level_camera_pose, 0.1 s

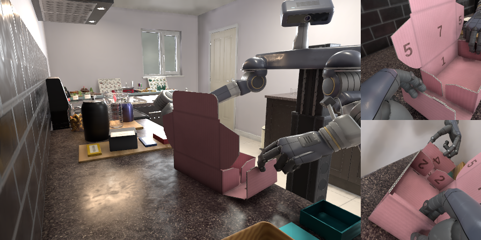R 31 305 804, 9 98 -16, 61 -18 -77, 4, tips 16 37 123, 24 56 124, 6 57 123, -10 43 55, -22 42 51. L 252 258 564, -22 86 47, 98 19 11, 68, tips 14 -5 124, 27 -89 126, 6 -87 125, -10 -40 66, -21 -39 60. Base. Camera 350, 0 22 98, 100 2 0
R508576451509598484561482423004t500500500i500500500m500500500r500500500l500500500 L563564391478586547598519511068t500500500i500500500m500500500r500500500l500500500 B500500500

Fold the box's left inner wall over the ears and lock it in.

R508579451511598486561482423000t504533482i496486493m499489494r500499502l501500501 L559563394478585547596527498069i498500500m501499500
